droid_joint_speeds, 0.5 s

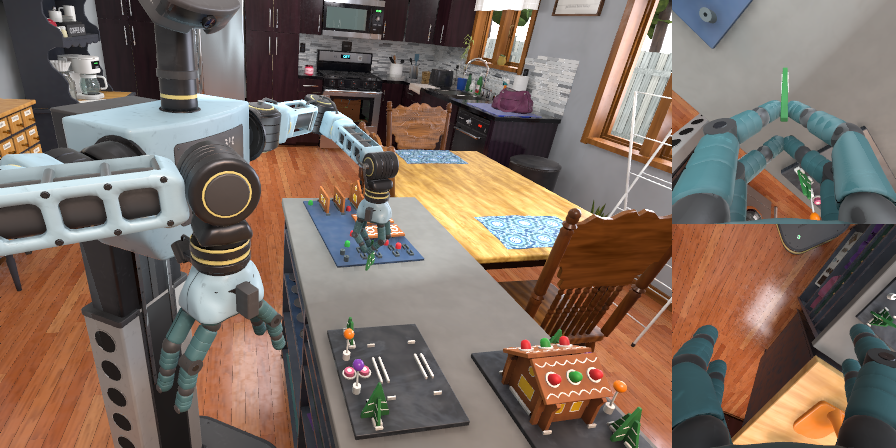R joints -14 102 30 134 -71 93 160, 332 -290 290, 0 0 -100, 36 93 0, 112, tips 19 -66 131, 19 66 131, -19 66 131, -19 -66 131. L joints 85 90 -99 130 -99 80 36, 344 336 139, 0 1 -100, 100 -10 0, 0, tips 19 8 131, 19 -8 131, -19 -6 130, -19 6 130. Torso joints 779. Base. Camera 557 -601 653, -29 86 -43, 93 35 8

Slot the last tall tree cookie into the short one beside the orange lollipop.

[0.01, 0.00, -0.01, 0.00, 0.00, 0.00, 0.00, 0.00, 0.000, 0.000, 0.000, 0.000, 0.000, 0.000, 0.000, 0.000, 0.000, 0.000, 0.000, 0.000, 0.24, -0.60, -0.21, 0.06, 0.03, 0.01, -0.05, 1.00, 0.000, 0.000, 0.000, 0.000, 0.000, 0.000, 0.000, 0.000, 0.000, 0.000, 0.000, 0.000, 0.002, 0.000, 0.000, 0.000]
